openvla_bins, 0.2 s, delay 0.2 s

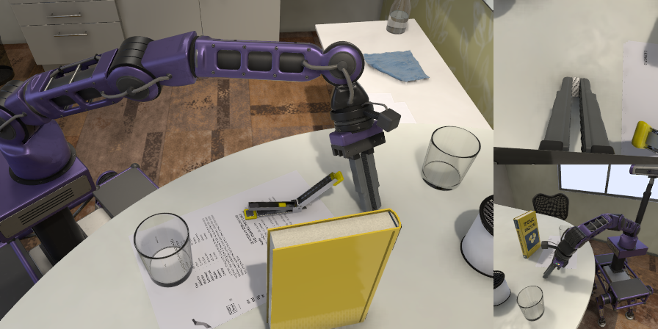R 215 66 745, 26 93 25, -89 33 -30, 8. Camera 605, -3 -69 -72

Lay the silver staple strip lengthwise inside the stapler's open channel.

124 113 128 135 136 129 19
